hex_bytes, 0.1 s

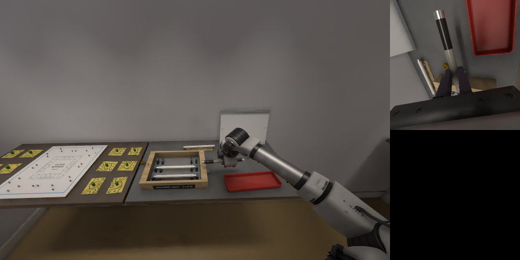R 142 478 462, -3 91 42, 7 42 -90, 14. Base. Camera 589, 0 54 84, 100 0 0

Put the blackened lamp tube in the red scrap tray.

90886D7EE7487F57F7FFF800800800
